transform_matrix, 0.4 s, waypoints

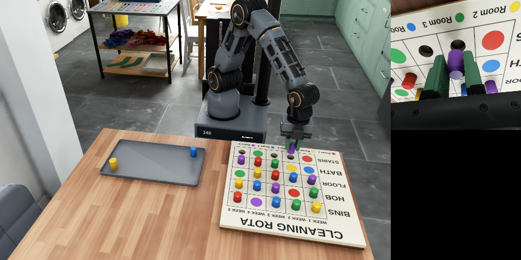R 361 276 1012, 0 0 -100, -3 100 0, 23. Base. Camera 1215 131 1665, -79 -18 -59, -21 98 -1
matrix: -1.000 -0.028 -0.003 0.361 -0.028 1.000 -0.002 0.276 0.003 -0.002 -1.000 1.012; gripper: 0.023
base: 0.000 0.000 0.000

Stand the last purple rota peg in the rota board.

matrix: -1.000 -0.028 -0.003 0.361 -0.028 1.000 -0.002 0.279 0.003 -0.002 -1.000 1.007; gripper: 0.000
